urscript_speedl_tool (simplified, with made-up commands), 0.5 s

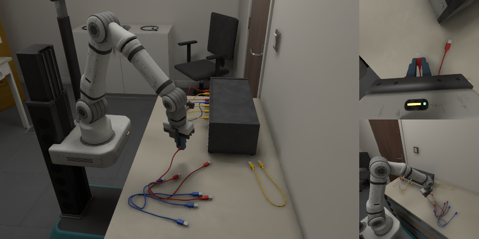R -2 667 923, 9 98 15, 85 0 -53, 12. Base. Camera 745, -1 51 86, 100 1 0

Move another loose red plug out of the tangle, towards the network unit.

speedl(in_tool([0.002, 0.001, 0.110, 0.00, 0.00, -0.05]), a=5)
rq_move(255)
set_base([0.000, 0.000, 0.000])
